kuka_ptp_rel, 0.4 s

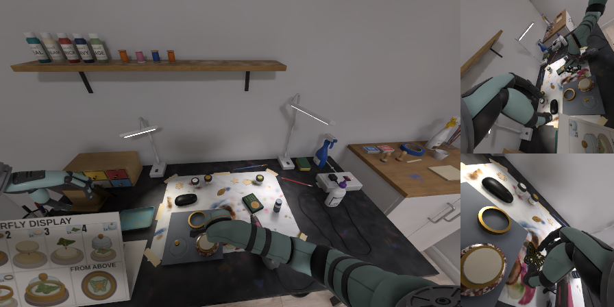R joints 30 21 -48 104 37 -117 115, 441 -95 101, 0 0 -100, 93 -36 0, 17, tips 13 19 91, 14 59 91, 5 38 52. L joints 69 91 -61 113 141 -55 -23, 439 241 384, 7 -16 -98, -42 89 -17, 30, tips 13 -18 105, 18 -61 105, 4 -60 105. Torso joints 317. Base. Camera 107 -24 711, 76 -24 -61, -29 -96 2

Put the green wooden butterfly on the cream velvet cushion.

R: PTP_REL {A1 1.15, A2 -7.49, A3 -4.54, A4 -7.19, A5 -4.10, A6 -0.16, A7 4.81}
R: GRIP(1.8)
L: PTP_REL {A1 0.27, A2 -0.01, A3 0.03, A4 0.04, A5 -0.04, A6 -0.16, A7 0.34}
L: GRIP(29.8)
SET_torso({t1 -1.2})
